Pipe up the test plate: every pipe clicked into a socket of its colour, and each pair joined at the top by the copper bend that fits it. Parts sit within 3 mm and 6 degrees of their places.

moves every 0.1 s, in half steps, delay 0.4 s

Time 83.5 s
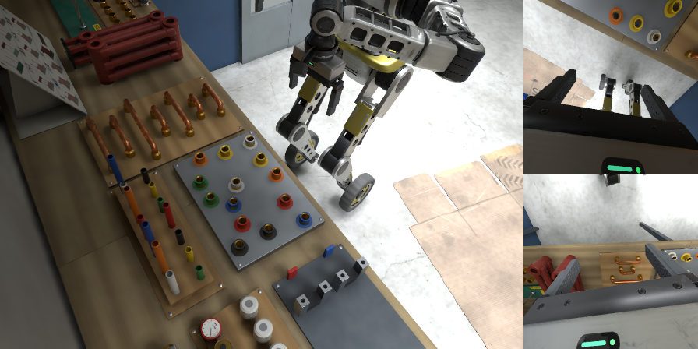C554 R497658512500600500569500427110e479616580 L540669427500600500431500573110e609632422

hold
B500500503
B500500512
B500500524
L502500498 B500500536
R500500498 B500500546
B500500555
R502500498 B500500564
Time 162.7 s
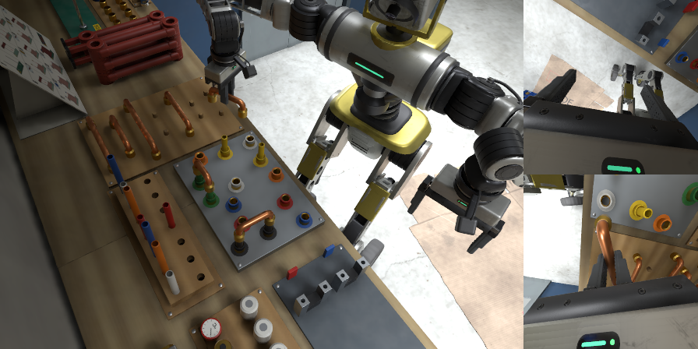C554 R490689441500600501454501411014e469647505 L594667340500600500425500566110e661638342

R510522473500488500500
R504514490
hold
hold
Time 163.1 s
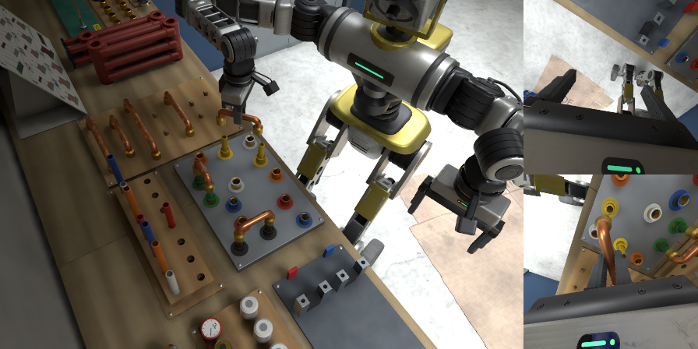C554 R498689423500600500475500403014e464647484 L594667340500600500425500566110e661639342

R500500502
R500502502
R500508502
R500516502502500500500
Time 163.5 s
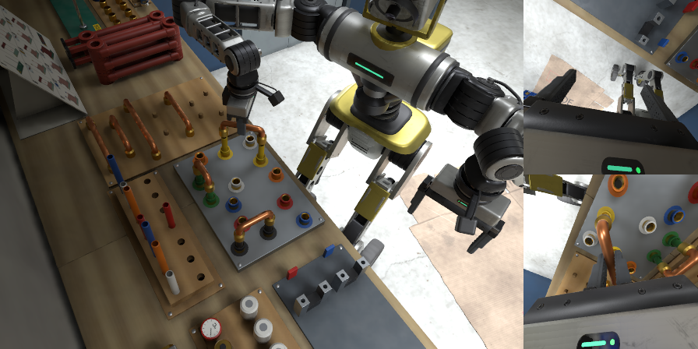C554 R499692421500600500479500402014e464647483 L594667340500600500425500566110e661639342

R500518500
R500518500
R500520500
R500520500
R500518500
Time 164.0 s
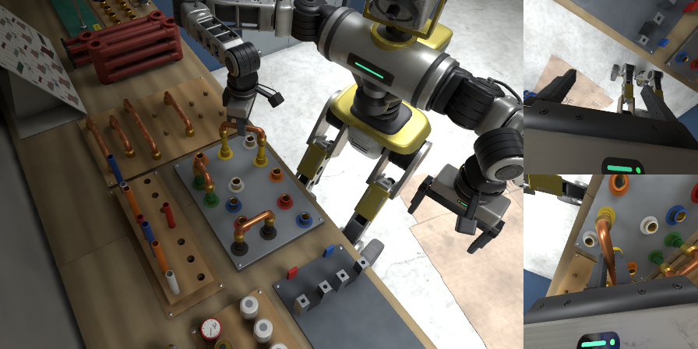C554 R499694422500600501479501402014e464649483 L594667340500600500425500566110e661639342

R500516500
hold
hold
hold
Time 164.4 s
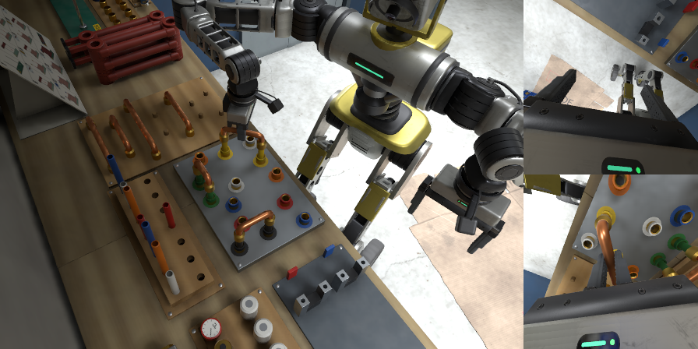C554 R499698422500600501479501402014e464651484 L594667340500600500425500566110e661639342

R500504500500500500522
R500502500
R500498500
R502490500
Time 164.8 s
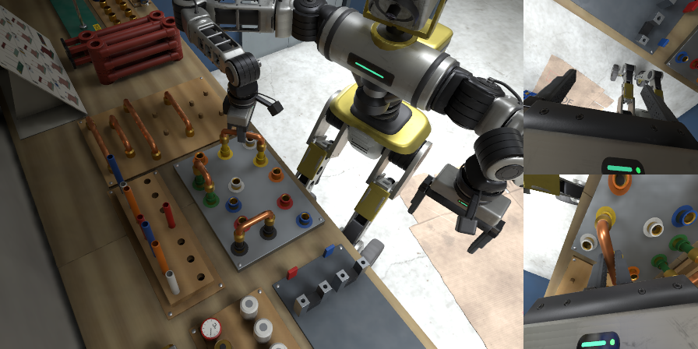C554 R499699422500600501479501402014e464651484 L594667340500600500425500566110e661639342

R500468500
R498448498500502500500
R493446491500512498500
R487456480501522496500
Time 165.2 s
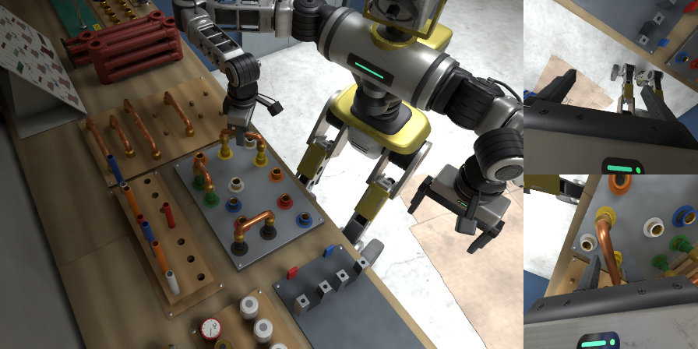C554 R499699422500600501479501402036e464651484 L594667340500600500425500566110e661639342

R479466468499530496500e501478484
R476474462497534493500e501486484
R472480457497538493500e501490482
R471484455495538493500e501494480
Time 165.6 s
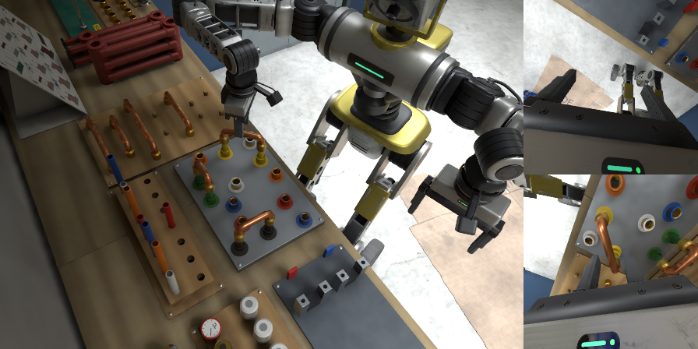C554 R498688420501600501471501404036e464647482 L594667340500600500425500566110e661639342

R469486455495538495500
R469490455495538495500
R467494452495538495500
R467494452495536495500
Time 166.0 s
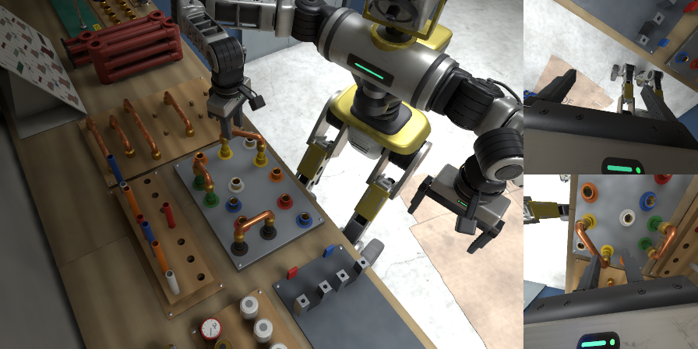C554 R492683411506600498446501416036e464644478 L594667340500600500425500566110e661639342

R469494453494536497500
R467496452492538497500
R467498452492538497500
R467498452492538497500
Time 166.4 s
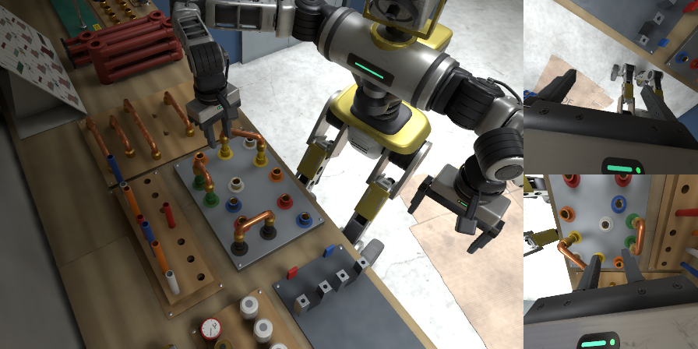C554 R485682401509599492425501434036e464644473 L594667340500600500425500566110e661639342

R467498454492538499500
R467500452492538499500
R465502452492538499500
R465504452492536499500
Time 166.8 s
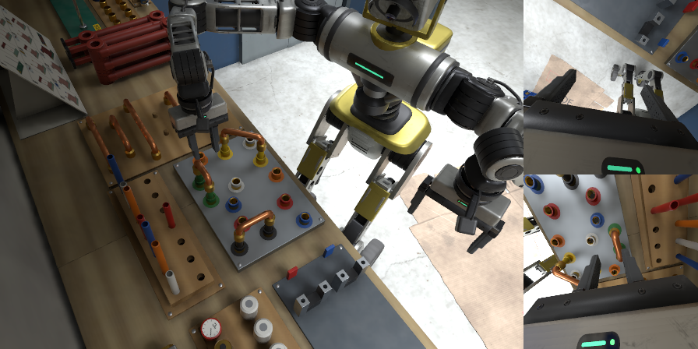C554 R478681391508599485409501457036e464644468 L594667340500600500425500566110e661639342

R465506454494536499500
R465508454492538501500
R467510454492538501500
R466512456492538501500
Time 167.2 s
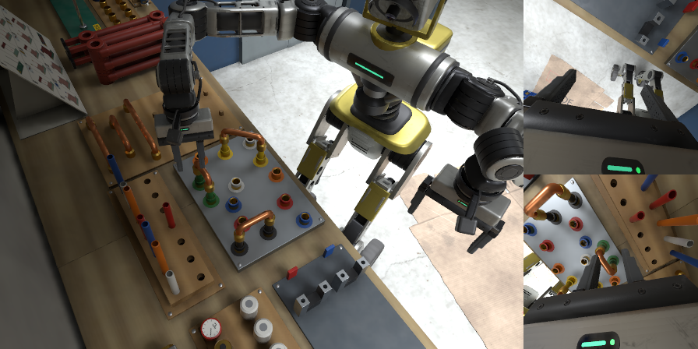C554 R470681380504597478401501484036e465644463 L594667340500600500425500566110e661639342

R468518459493534503500
R473522465493530503500
R481524477496522501500
R490522488498514502500
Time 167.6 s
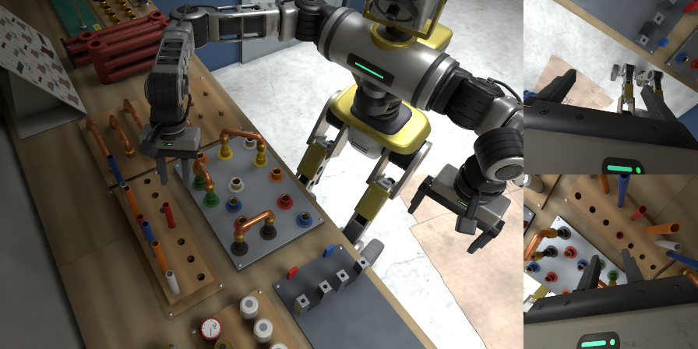C554 R463683371497596473401501512036e467645456 L594667340500600500425500566110e661639342

R497514495498506502500
R500504498
hold
hold
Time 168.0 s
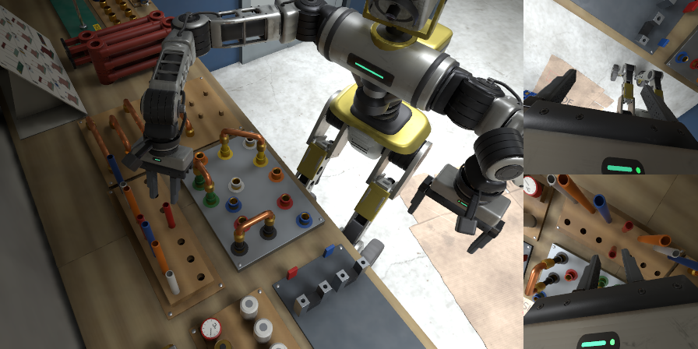C554 R459688366492595471404500528036e468646453 L594667340500600500425500566110e661639342

R500526500
R500550500
R500556502
R500542500
R500524500
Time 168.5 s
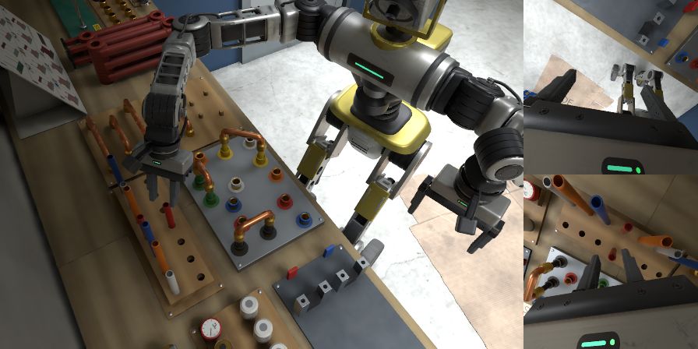C554 R459689365490595470405500530036e468648453 L594667340500600500425500566110e661639342

hold
hold
R500500500500500500464
hold
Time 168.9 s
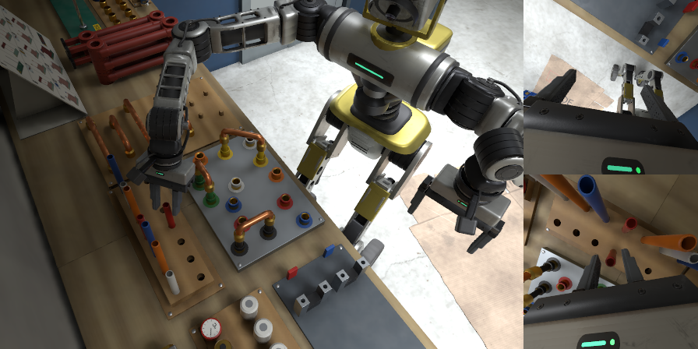C554 R459699365491595470405500530036e468652453 L594667340500600500425500566110e661639342

hold
hold
R500496500
R500474500
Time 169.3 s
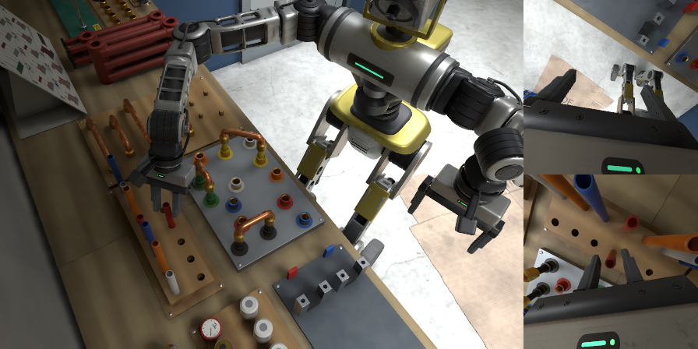C554 R459700365491595470405500530015e468652453 L594667340500600500425500566110e661639342

R502448500
R512438504e500466498
R527440508e499464506
R554450517e496476510
R581460525e496482514 Le498504498
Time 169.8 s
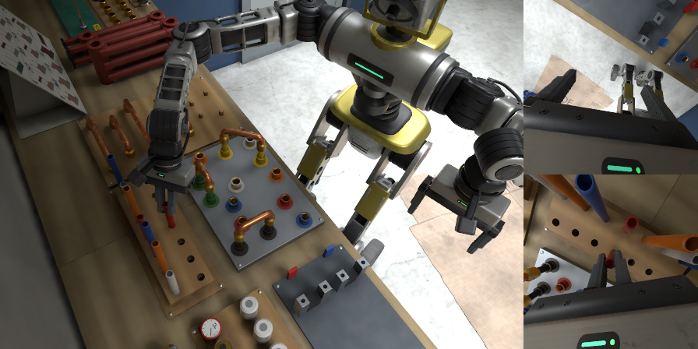C554 R459696365491595470405500530014e468650453 L594667340500600500425500566110e661639342

R599470530
R604482531
R604486531
R604492531
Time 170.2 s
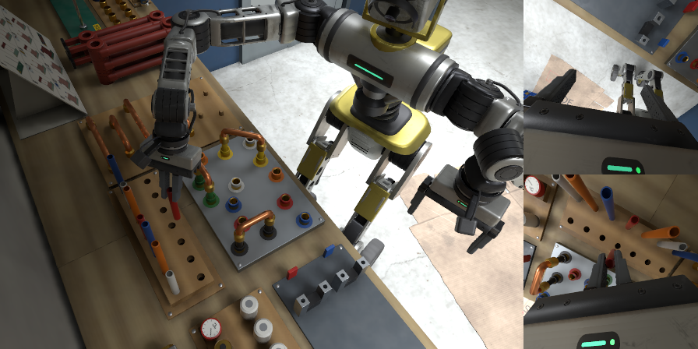C554 R467684368490595470405500530014e467644455 L594666340500600500425500566110e661639342

R606498531
R606502531
R606506531
R603512530
